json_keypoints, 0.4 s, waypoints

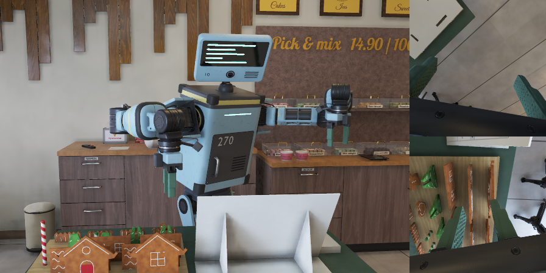R 419 -593 1070, -1 0 -100, 94 -35 -1, 36. L 493 212 1152, 0 0 -100, 0 100 0, 110. Base. Camera 1323 -1241 1367, -75 65 -12, 66 76 0
{"right": {"points": [420.5, -593.4, 1190.3, 392.4, -583.5, 1070.7, 445.1, -603.1, 1070.0]}, "left": {"points": [493.6, 212.1, 1271.9, 493.0, 277.0, 1151.8, 493.2, 147.0, 1151.9]}, "base": [0.0, 0.0, 0.000]}

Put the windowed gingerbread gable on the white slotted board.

{"right": {"points": [420.4, -648.0, 1112.8, 396.0, -632.0, 993.1, 442.8, -663.2, 992.6]}, "left": {"points": [493.7, 212.0, 1271.9, 493.1, 277.0, 1151.9, 493.2, 147.0, 1151.9]}, "base": [-0.1, -0.1, 0.000]}
